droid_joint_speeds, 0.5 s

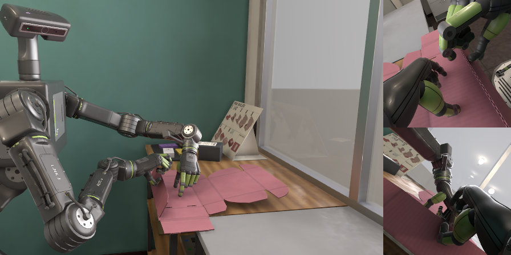R joints 28 31 -71 125 -40 -61 74, 447 0 76, 71 25 -66, 63 22 75, 26, tips 17 19 106, 16 76 108, 6 44 74, -10 40 67, -21 39 59. L joints 65 16 -68 60 101 -78 -47, 492 10 17, -30 0 -96, -2 100 1, 49, tips 15 -3 124, 14 -91 125, 6 -44 74, -10 -40 66, -21 -39 59. Torso joints 350. Base. Camera 303 -1100 444, 20 96 -17, 98 -20 2

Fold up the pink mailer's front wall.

[-0.07, 0.01, -0.01, 0.17, -0.02, -0.11, -0.10, 0.72, -0.001, -0.005, 0.001, 0.000, 0.000, 0.000, 0.000, 0.000, 0.000, 0.000, 0.000, 0.000, 0.000, 0.000, 0.000, 0.00, 0.00, 0.00, 0.00, 0.00, 0.00, 0.00, 0.48, 0.000, 0.000, 0.000, 0.000, 0.000, 0.000, 0.000, 0.000, 0.000, 0.000, 0.000, 0.000, 0.000, 0.000, 0.000, 0.000, 0.000, 0.000, 0.000]
